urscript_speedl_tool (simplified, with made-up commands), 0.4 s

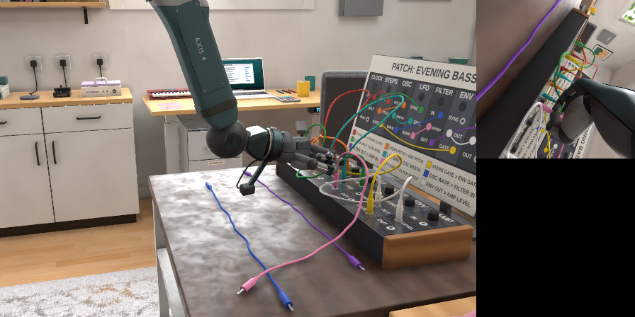R 198 278 880, 90 29 -31, 32 0 95, 0, tips 17 36 106, 19 53 108, 6 44 73. Camera 1188, 0 28 96, 100 1 0

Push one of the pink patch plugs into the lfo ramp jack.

speedl(in_tool([0.019, -0.002, 0.006, 0.00, 0.00, 0.00]), a=5)
rq_move(255)
set_thumb([0.000, 0.008, -0.005])
set_index([0.001, -0.005, -0.003])
set_middle([0.000, 0.000, -0.007])
